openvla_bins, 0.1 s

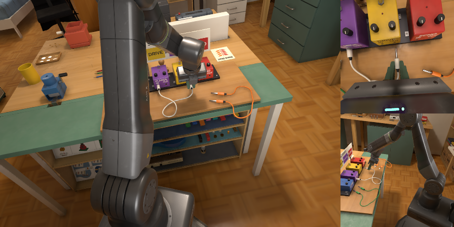R 91 -123 916, 7 41 91, 99 -17 0, 12. Camera 631, -13 -70 -70

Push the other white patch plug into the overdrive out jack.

128 128 128 128 128 126 1
